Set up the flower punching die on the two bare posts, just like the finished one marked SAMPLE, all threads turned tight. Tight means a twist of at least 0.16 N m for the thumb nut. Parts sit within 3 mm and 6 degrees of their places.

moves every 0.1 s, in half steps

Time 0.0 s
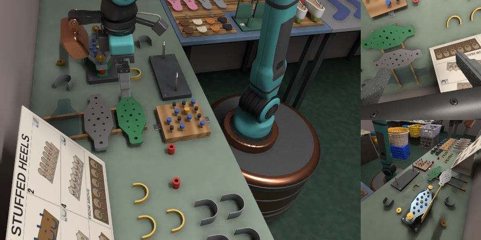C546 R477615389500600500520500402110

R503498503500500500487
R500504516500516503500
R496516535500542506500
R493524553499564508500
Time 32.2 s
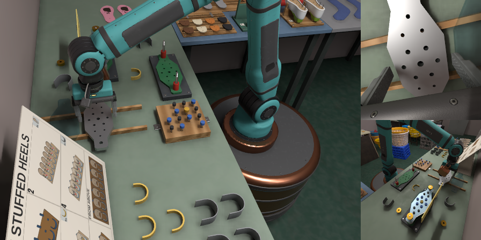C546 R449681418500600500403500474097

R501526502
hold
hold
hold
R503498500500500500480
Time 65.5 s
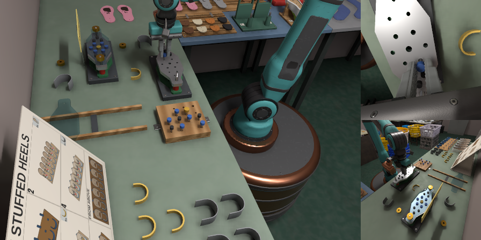C546 R499667490500600500403500474014

R501526502
hold
hold
hold
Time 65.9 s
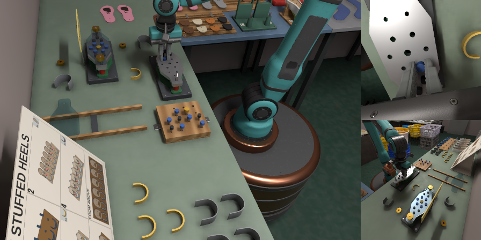C546 R499671491500600500403500474014

R503498500500500500507
hold
R503494500
R502466499
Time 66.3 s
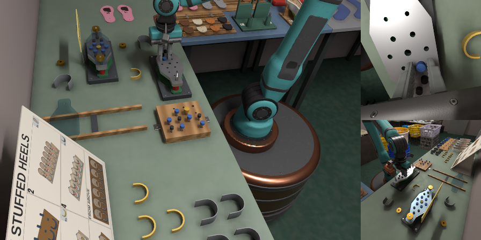C546 R499671491500600500403500474021

R502438490
R510430457
R519442421
R527466387
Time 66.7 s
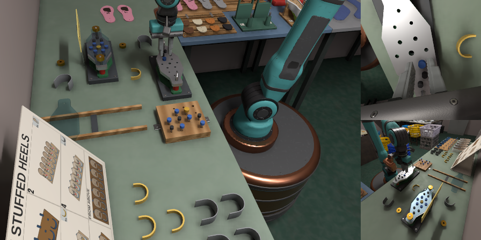C546 R500662485500600500403500474021

R530482372
R530494363
R530498363
R530498360
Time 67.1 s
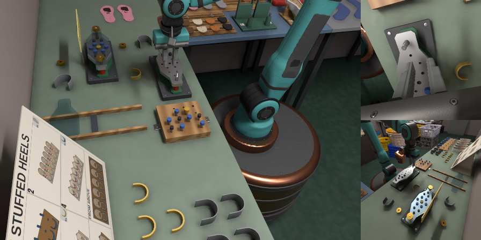C546 R505660464500600501403500474021

R532498362
R532498362
R531504365
R528522376
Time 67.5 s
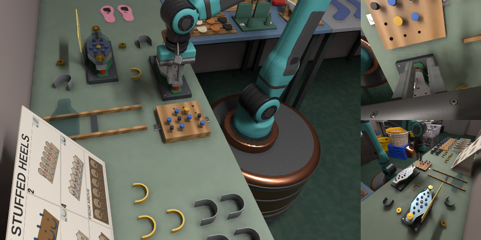C546 R509660442500600501403500474021

R524542393
R517566428
R510578460
R505578485
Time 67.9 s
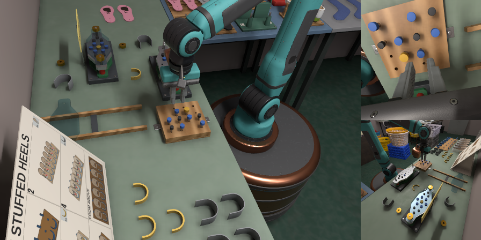C546 R512669428500600501403500474021

R503564497
R503542500
hold
hold
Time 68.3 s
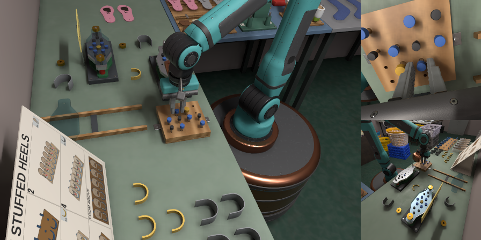C546 R512677427500600500403500474021

hold
hold
R501498502500500500490
hold
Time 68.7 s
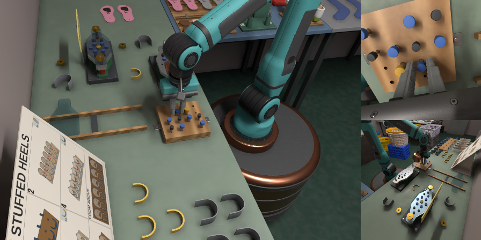C546 R512677427500600500403500474014

hold
hold
R501492502
R501466502
R501432502
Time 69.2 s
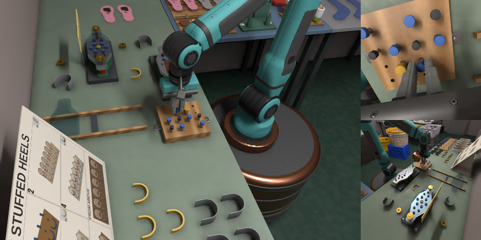C546 R512675427500600500403500474014

R501398504
R501380510
R499382535
R495396565
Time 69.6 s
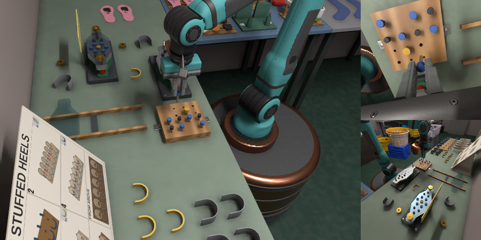C546 R512657430500600500403500474014

R493428599
R490458620
R490484633
R490494638
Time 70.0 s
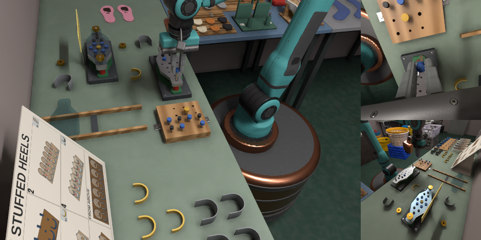C546 R510650449501600499403500474014

R488498640501500502500
R488500640
R488500640
R488502640
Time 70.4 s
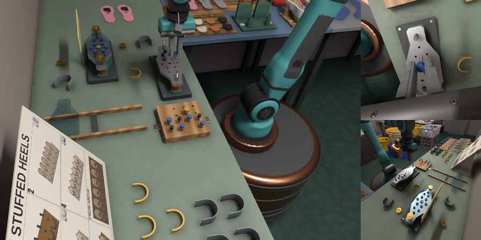C546 R508650471500600499404500474014

R490506638
R492516628
R494534597
R497548561
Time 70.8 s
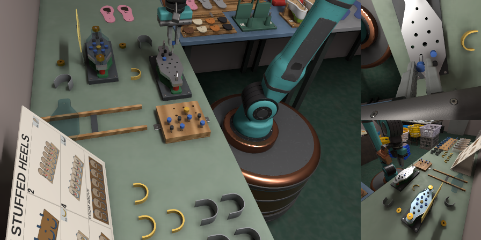C546 R506653490500600499403500474014

R499542530
R502526511
hold
hold
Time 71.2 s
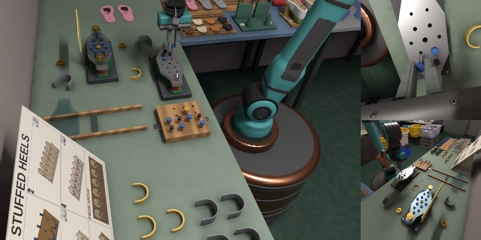C546 R506657492500600500404500474014

hold
R501514502
R503526500
R503532500
R503530500
